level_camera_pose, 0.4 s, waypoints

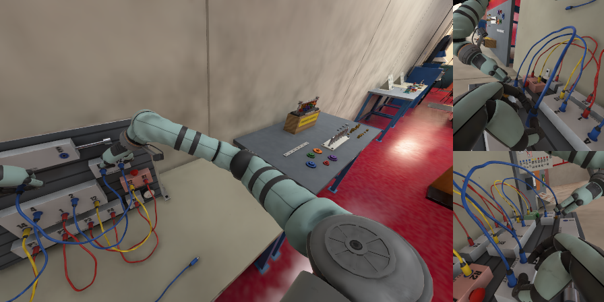R -334 334 382, -37 82 44, -79 -2 -61, 11, tips 14 22 90, 14 56 92, 5 36 62. L -468 299 245, -46 81 37, -78 -17 -60, 2, tips 18 -28 91, 19 -48 92, 6 -38 52. Base. Head -38 31. Camera 637, 3 57 82, 100 -5 0
R417583346463582544421498439011t500500500i500500500m500500500 L383575311454581537422483440002t500500500i500500500m500500500 B500500500 E500500

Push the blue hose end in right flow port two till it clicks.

R429567347470582549421508439013t500499500i500501500m500500499 L390573316455582534423482439000t501490496i498509495
